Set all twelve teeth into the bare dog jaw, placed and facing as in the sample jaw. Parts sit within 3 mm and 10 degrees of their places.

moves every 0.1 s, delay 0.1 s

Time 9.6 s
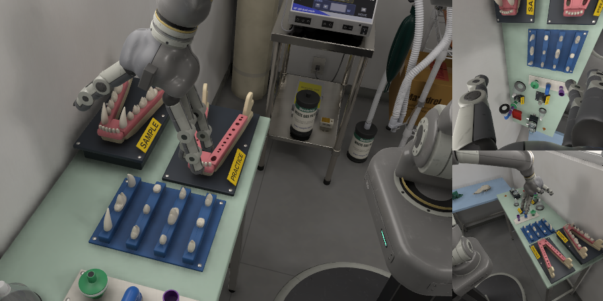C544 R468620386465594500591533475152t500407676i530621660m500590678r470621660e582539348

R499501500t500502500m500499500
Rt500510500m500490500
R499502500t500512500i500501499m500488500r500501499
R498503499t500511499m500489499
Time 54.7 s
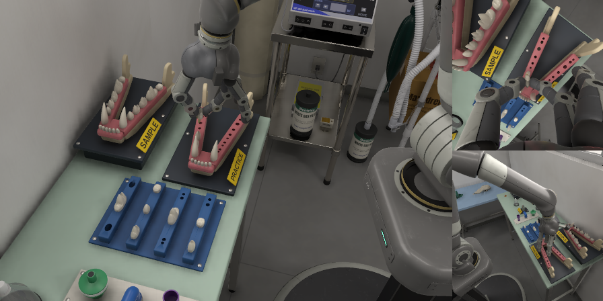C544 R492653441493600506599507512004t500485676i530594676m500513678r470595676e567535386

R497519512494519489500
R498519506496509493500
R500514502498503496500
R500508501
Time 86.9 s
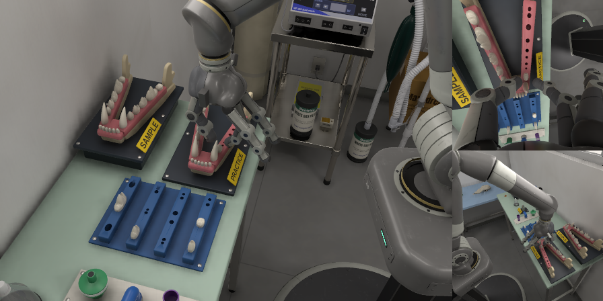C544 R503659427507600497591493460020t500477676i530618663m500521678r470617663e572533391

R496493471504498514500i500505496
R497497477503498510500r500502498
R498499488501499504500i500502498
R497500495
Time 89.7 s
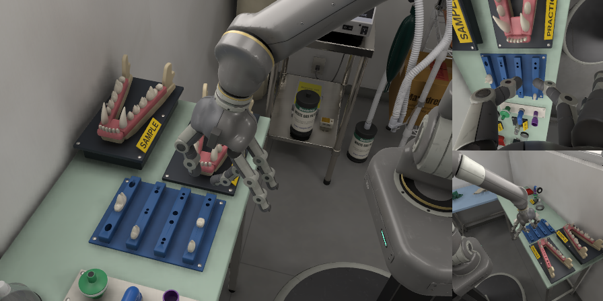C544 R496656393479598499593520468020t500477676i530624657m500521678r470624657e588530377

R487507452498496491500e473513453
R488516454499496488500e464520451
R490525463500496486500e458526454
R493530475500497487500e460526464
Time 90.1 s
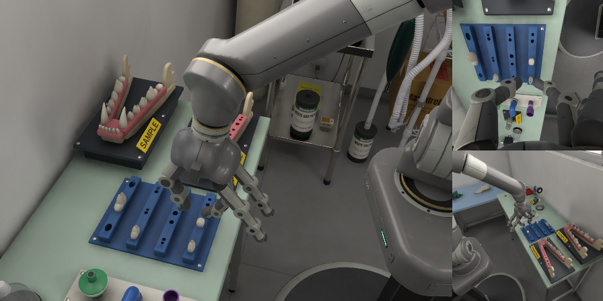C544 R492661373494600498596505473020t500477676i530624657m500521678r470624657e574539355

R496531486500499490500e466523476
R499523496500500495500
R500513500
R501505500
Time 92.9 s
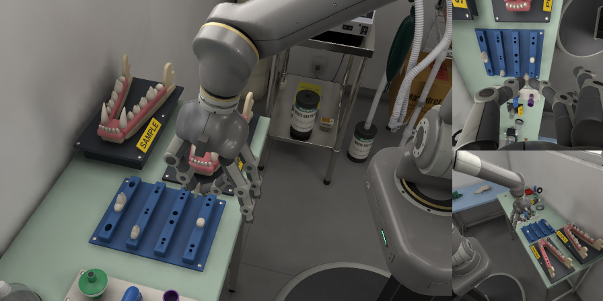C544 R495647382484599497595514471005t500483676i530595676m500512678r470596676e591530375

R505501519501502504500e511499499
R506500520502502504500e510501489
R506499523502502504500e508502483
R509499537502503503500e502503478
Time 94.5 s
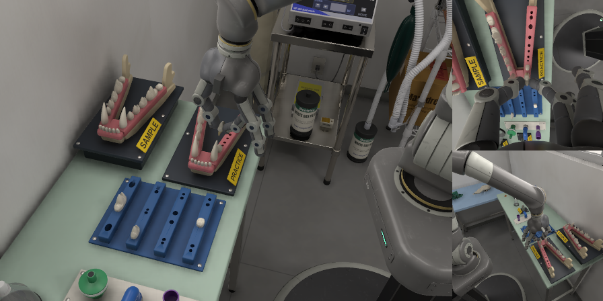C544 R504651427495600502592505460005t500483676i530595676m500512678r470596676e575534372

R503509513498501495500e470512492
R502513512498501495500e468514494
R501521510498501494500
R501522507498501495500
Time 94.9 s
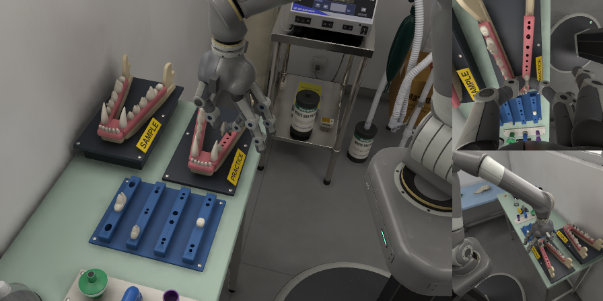C544 R505658432504600499591496459005t500483676i530595676m500512678r470596676e560540369

R501515503
R501506500499500500500
hold
hold
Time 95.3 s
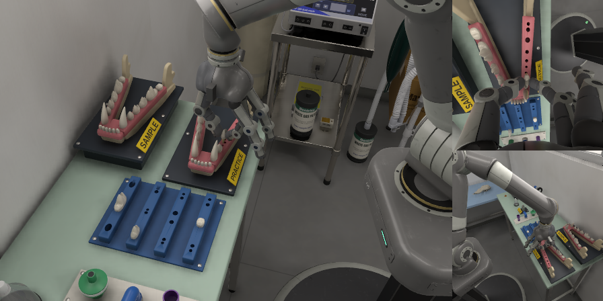C544 R506662433506600497591494458005t500483676i530595676m500512678r470595676e556542369

R500500500
R501501500500501500500
R501503500499502499500
R501504500
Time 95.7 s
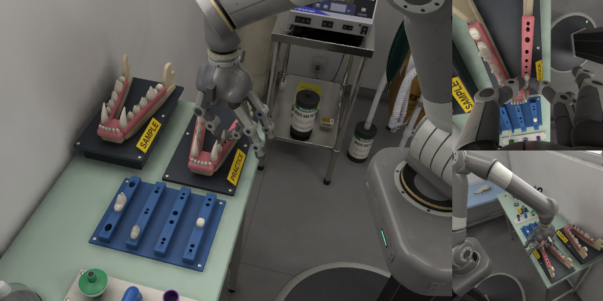C544 R506663433506600496590493457005t500483676i530595676m500512678r470595676e555543369

R500505500
R500505500
R500505500
R500505500
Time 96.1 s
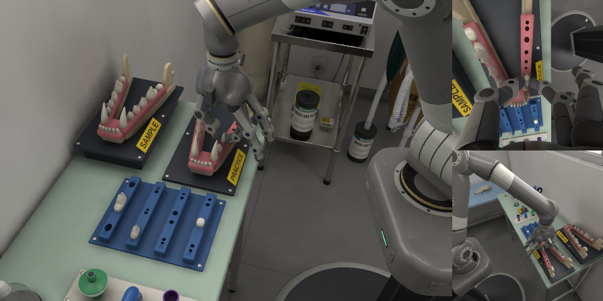C544 R506665433507600496590492457005t500483676i530595676m500512678r470595676e553544369

R501505500m500487495r500499500
R501505500
R500504500
R500503500
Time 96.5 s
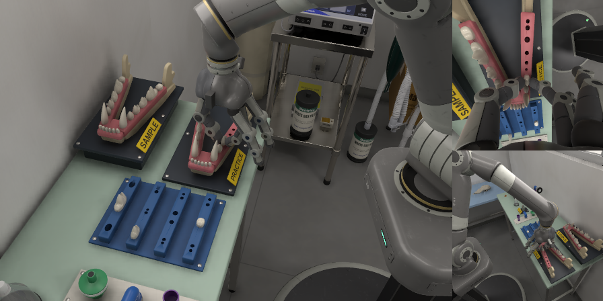C544 R506667433506600496590492457005t500483676i530595676m500512678r470594676e552545369

hold
R501500500
hold
Rt500508497m500489496
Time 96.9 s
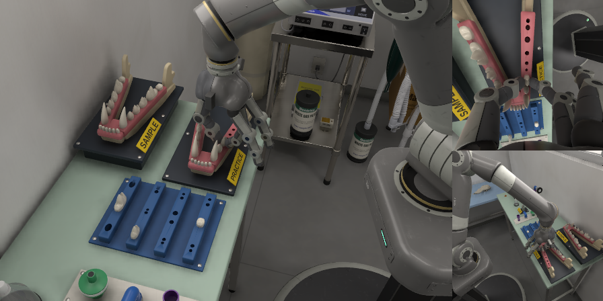C544 R506667433506600496590493457005t500483676i530595676m500512678r470594676e552545369

Rt500503499m500496499
R501501500t500499500m500501500
Rt500498500m500502500
R500500500t500497500m500503500
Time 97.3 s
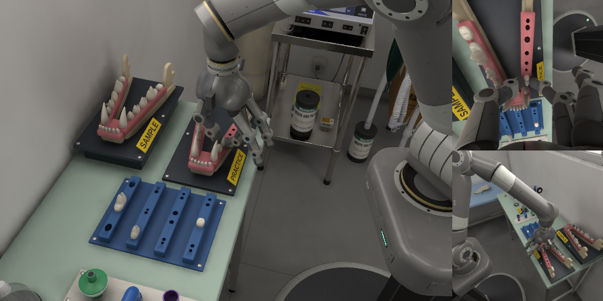C544 R506667432506600496590493457008t500481676i530595676m500513679r470594676e552545369

R500498500t500496500m500504500
R500496500t500494500i500514493m500507500r500514493
R500489500t500496500i500517491r500520489
R500482500t500499500i500520487r500523486
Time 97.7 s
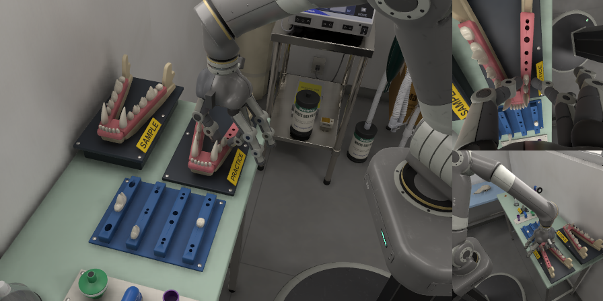C544 R506665433507600496590492457020t500476676i530606671m500519679r470606671e553544369

R499480498501500502500t500501500i500515490r500515489
R497481495502499505500i500513490r500510492
R491485486504499509500r500506495
R484492476505498512500i500505496r500504496
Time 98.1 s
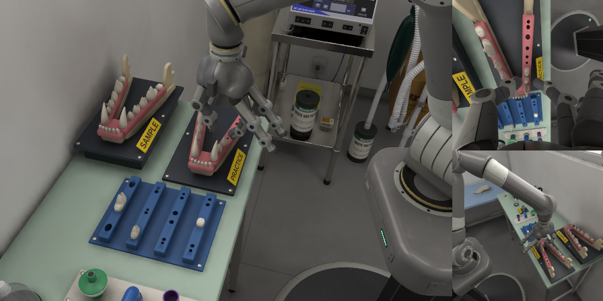C544 R504657430499600499591501458020t500477676i530622659m500521679r470623659e564539368

R475497464504497514500
R469499457503496514500r500501499e529491494
R466500454502495512500
R465500452500495509500
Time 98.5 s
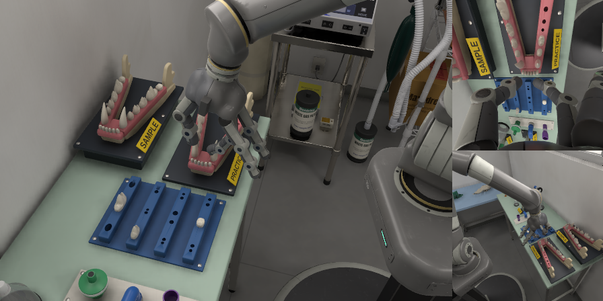C544 R491656412479598503591521463020t500477676i530624658m500521679r470625657e575535364

R463500451498495504500
R462500452497495498500
R462503453497495492500
R463508454498495488500
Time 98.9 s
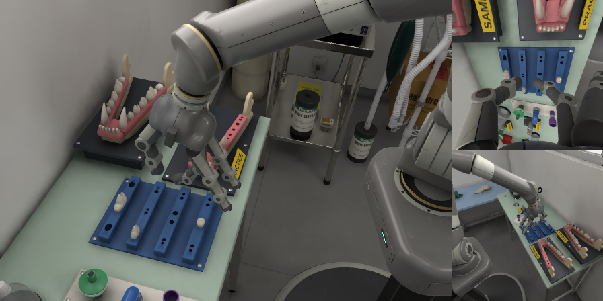C544 R475656390481598499594518469020t500477676i530624658m500521679r470625657e567542354

R468519461499495485500
R475528470499496485500
R484533482499498488500
R492531491500499492500
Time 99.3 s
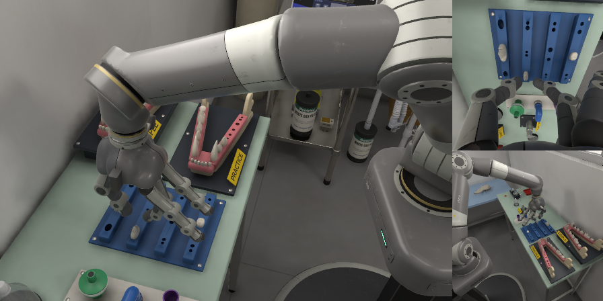C544 R464667376503600498597497474020t500477676i530624658m500521679r470625657e547558345

R498521497500499496500
R500511500
R501505501
hold
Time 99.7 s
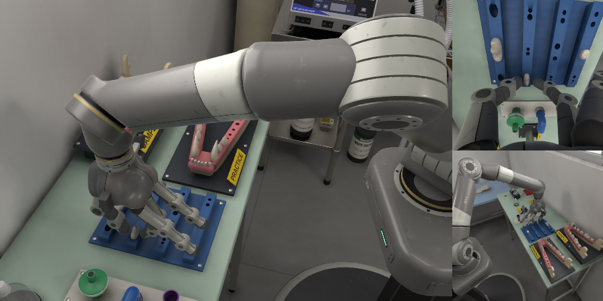C544 R464674375507600499597493475020t500477676i530624658m500521679r470625657e543563344

hold
hold
R500501501t500505500m500494500
R500502501
Rt500505500m500494499
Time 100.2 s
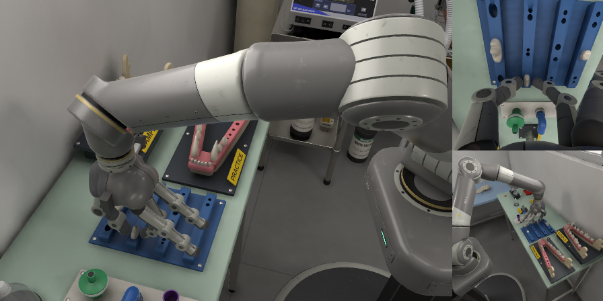C544 R464674375506600499597493475013t500480676i530624658m500517679r470625657e543563344

Rt500505500m500493499
Rt500505500
Rt500501499m500499499
Rt500504498i500499500m500494497r500498502
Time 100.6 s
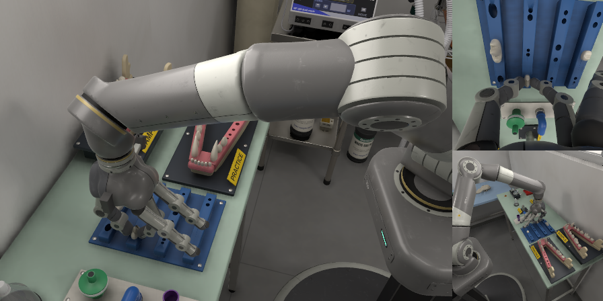C544 R464674376506600499597494475008t500483676i530624658m500514679r470625657e543563344

Rt500507497i500496504m500488495r500493506
Rt500509496i500492506m500485494
Ri500492506m500486494r500492506
R500496500t500510496i500492506r500492506
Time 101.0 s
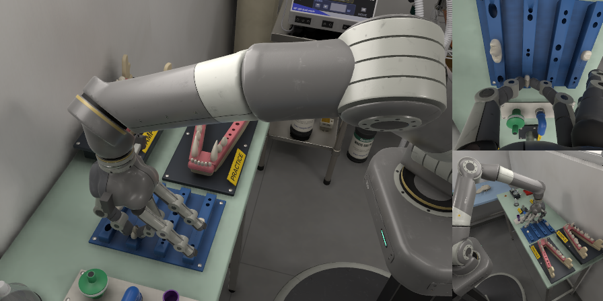C544 R464674375506600499597493475005t500484675i530615665m500513678r470617663e543563344

R500490500i500492505r500492506
R500477500i500492505r500492505
R501466501i500492505r500492505
R503459502500501503500i500492505r500492505
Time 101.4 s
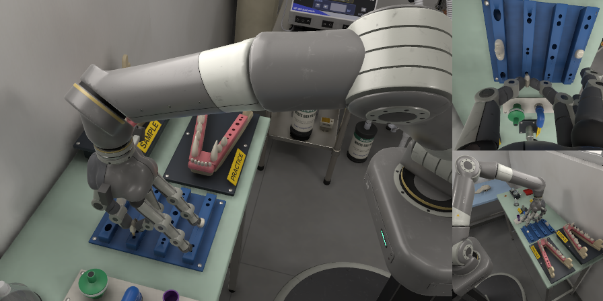C544 R464665376506600499597494475005t500484675i530606671m500513678r470607670e546559345

R505459506500501506500r500492505
R513470517500501510500
R522483528500502514500
R531493540500503515500
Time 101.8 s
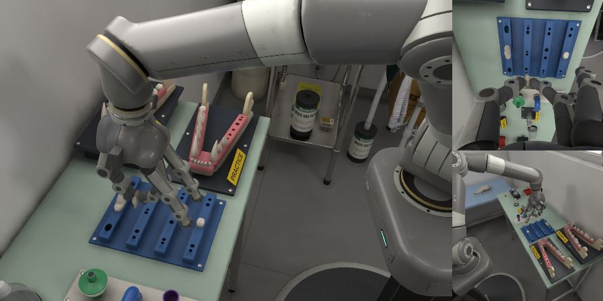C544 R469652383491600498596509473005t500484675i530600675m500513678r470600675e561546350

R537498548502504514500e547467533
R539500552503505510500e541473535
R540500553503505505500
R539500554503505499500
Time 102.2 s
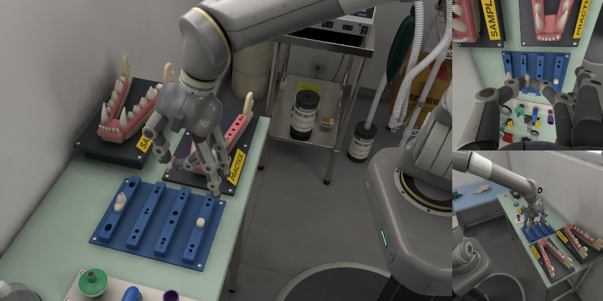C544 R485651405474597502591525467005t500484675i530600675m500513678r470600675e579534366

R538501554503505493500
R537501554501505488500e478507494
R534503552499505485500e455518481
R526509542497503486500e442526483
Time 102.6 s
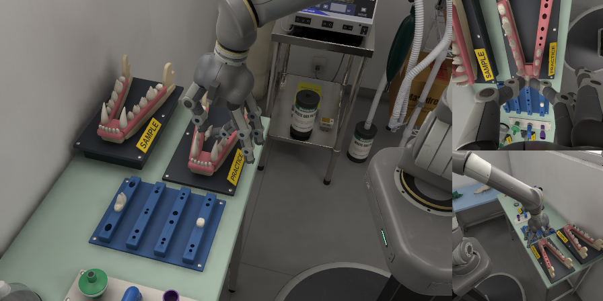C544 R502652429489599504591512461005t500484675i530600675m500513678r470600675e572536366

R520515532496502487500e440530491
R514518523496502489500e450526500
R507519513497502492500
R503515505
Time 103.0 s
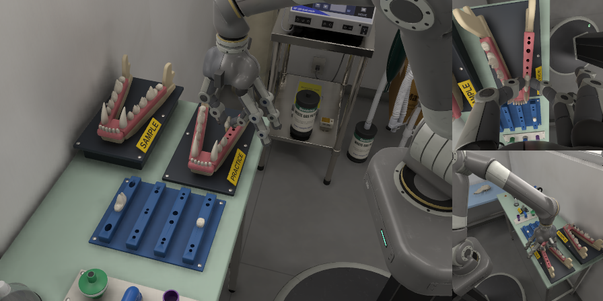C544 R508660439505600498591495458005t500484675i530600675m500513678r470600675e551546365

R501509501499500499500
hold
hold
R500500500501500500500
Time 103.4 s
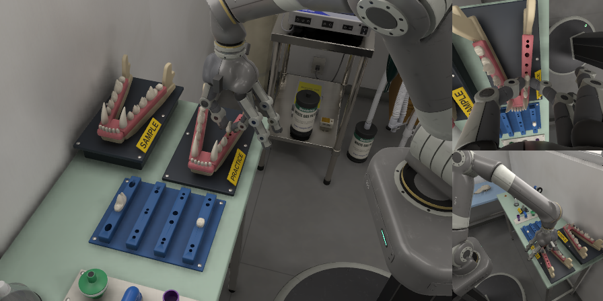C544 R509662440506600497591494458005t500484675i530600675m500513678r470600675e549547366

hold
hold
R499501500500501499500
R499502500500502498500
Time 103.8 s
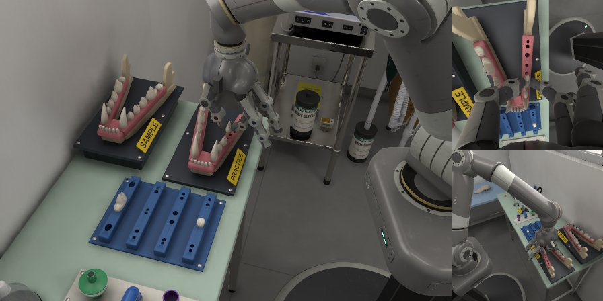C544 R509662440506600498590493458005t500484675i530600675m500513678r470600675e548548365

R499504501
R499504501
R500504501
R500505500
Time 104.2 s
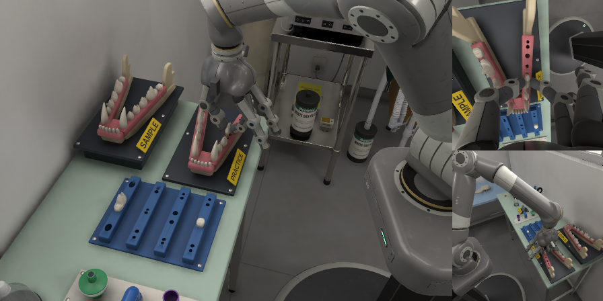C544 R508664440507600498590492457005t500484675i530600675m500513678r470600675e546549365

R500505500
R500505500
R500505500
R500505500
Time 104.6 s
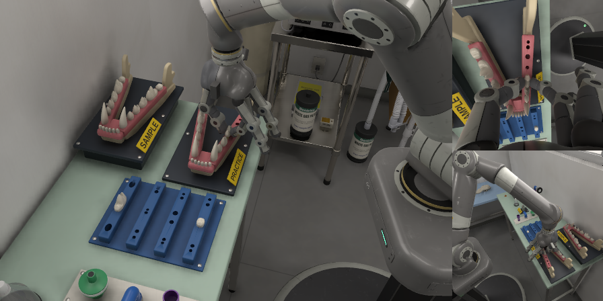C544 R508666440508600497590492457005t500484675i530600675m500513678r470600675e545550365

R500503500
hold
hold
R500501500t500506498m500491497
Rt500501499m500498499
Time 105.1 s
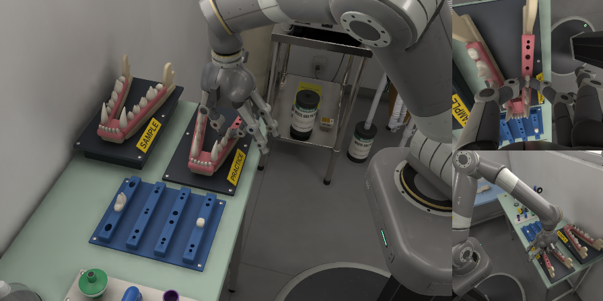C544 R508667440507600498590492457005t500484675i530600675m500513678r470600675e545551365

Rt500499500m500501500
Rt500498500m500502500
R500497500t500497500m500503500
R500494500t500494500i500503498m500506500r500503498
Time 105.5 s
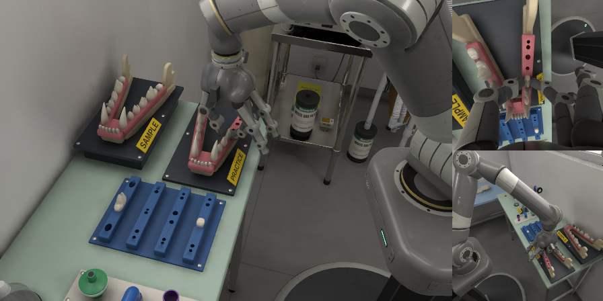C544 R508667440507600498590492457010t500482676i530600675m500515678r470600675e545550365

R500486500t500495500i500513492m500506500r500514491
R500478500i500515491r500515490
R499475499501498502500i500515490r500516489
R497477497502495505500i500511492r500513490
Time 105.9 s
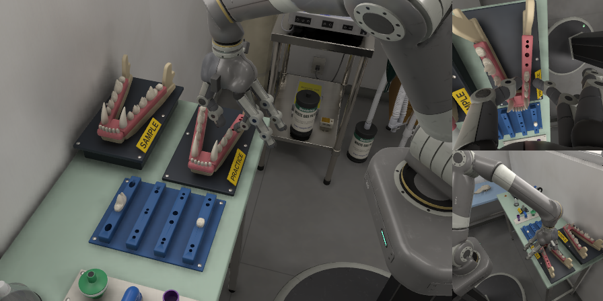C544 R508658440506600498590494458021t500477676i530615666m500521678r470614665e550547364

R493484492504486509500i500508494r500510492
R488491488507476512500i500505495
R483497483509466513500i500505496
R479500480511459512500e548477518
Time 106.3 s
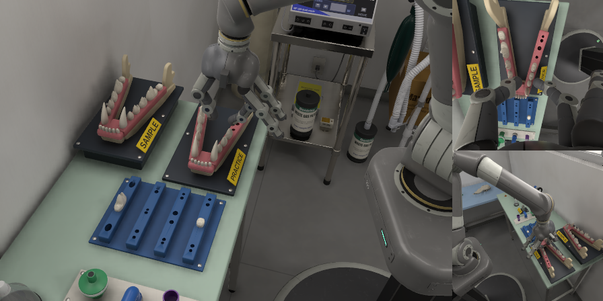C544 R503654435488599506599512492021t500477676i530622659m500521678r470624658e567538365

R476500478511456510500e541481525
R474500478511455507500
R473500478512455503500
R473500478512455501500
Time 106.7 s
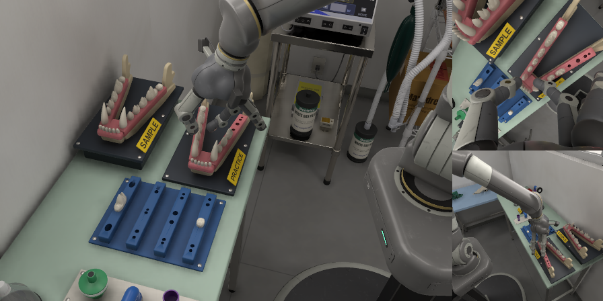C544 R491654425472596509579517559021t500477676i530625657m500521678r470624658e579532374

R473500478512455500500
R474500478512456500500
R474500478513456500500
R474500478514456500500
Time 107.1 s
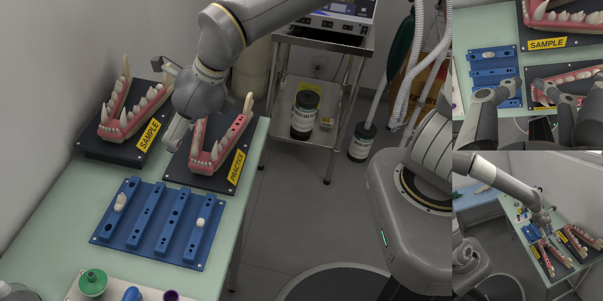C544 R479654415467594507523501597021t500477676i530625657m500521678r470624658e576533377

R474500478515456500500
R474500478515456500500
R473499478514456499500
R473500479513456495500
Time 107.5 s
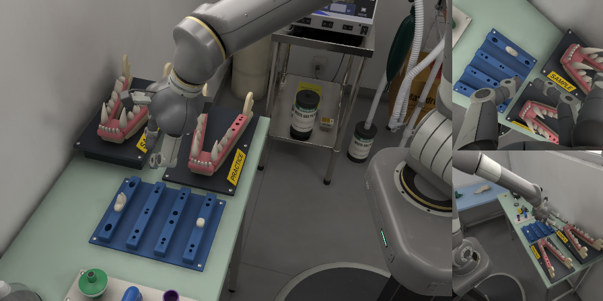C544 R468654405464593505457479588021t500477676i530625657m500521678r470624658e571534377

R473506479512457490500
R473513480511458487500
R477523483507464485500
R482531487504472484500
